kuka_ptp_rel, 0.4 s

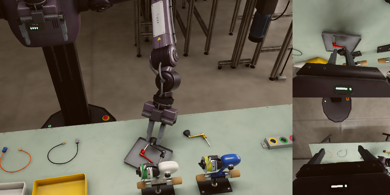R joints 148 4 -102 90 -84 57 173, 373 44 335, 0 0 -100, 0 100 0, 110. L joints -57 131 28 80 -21 26 97, 652 351 69, 45 -31 -84, 60 80 2, 26. Torso joints 682. Camera 1221 213 834, -71 14 -70, 19 98 0

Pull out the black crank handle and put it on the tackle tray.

R: PTP_REL {A1 0.03, A2 0.09, A3 0.11, A4 0.14, A5 -0.02, A6 -0.02, A7 0.10}
L: PTP_REL {A1 -4.05, A2 1.92, A3 -0.90, A4 -5.53, A5 3.27, A6 6.66, A7 -5.66}
L: GRIP(0.0)
